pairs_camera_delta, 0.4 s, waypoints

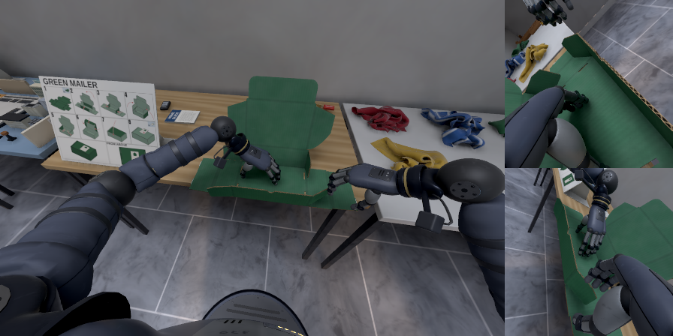R 241 80 479, -11 57 81, -75 -59 31, 49, tips 15 15 124, 21 79 125, 4 79 125, -13 80 122, -28 81 109. L 25 37 641, 4 62 79, -97 -15 17, 96, tips 15 11 122, 21 -106 124, 4 -106 126, -12 -107 121, -28 -104 102. Base. Head 8 49. Camera 1301, 0 -66 -75

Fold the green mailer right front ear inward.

R: position x=+10 y=+7 z=-3 rotation rx=+0.4 ry=+3.1 rz=+5.2 grip=+1 thumb thumb_x=+0 thumb_y=+0 thumb_z=+0 index index_x=+0 index_y=+0 index_z=+0 middle middle_x=+0 middle_y=+0 middle_z=+0 ring ring_x=+0 ring_y=+0 ring_z=+0 little little_x=+0 little_y=+0 little_z=+0 | L: position x=-3 y=+12 z=+12 rotation rx=-1.0 ry=+0.0 rz=+0.4 thumb thumb_x=+3 thumb_y=-3 thumb_z=+1 index index_x=+0 index_y=+0 index_z=+0 middle middle_x=+2 middle_y=+0 middle_z=+1 ring ring_x=+0 ring_y=+0 ring_z=+0 | head pan=-0.2 tilt=+0.0
